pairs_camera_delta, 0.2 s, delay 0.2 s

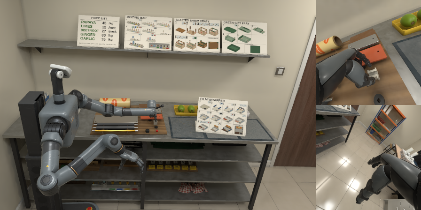R -152 357 1420, -6 90 43, 100 2 9, 96, tips 17 -13 122, 29 106 123, 6 107 125, -18 107 121. L -26 122 2214, 20 87 45, 29 39 -88, 20, tips 17 -21 124, 26 -71 125, 6 -44 75, -13 -40 67. Base. Camera 1131, 6 -90 -43

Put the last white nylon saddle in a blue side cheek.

R: position x=+0 y=+0 z=+0 thumb thumb_x=+0 thumb_y=+0 thumb_z=+0 ring ring_x=+0 ring_y=+0 ring_z=+0 | L: position x=-1 y=+17 z=+8 rotation rx=+0.1 ry=+0.1 rz=+0.0 grip=-1 thumb thumb_x=+0 thumb_y=+0 thumb_z=+0 index index_x=+0 index_y=+0 index_z=+0 middle middle_x=+0 middle_y=+0 middle_z=+0 ring ring_x=+0 ring_y=+0 ring_z=+0 | base forward=+0 left=+0 turn_left=+0.0
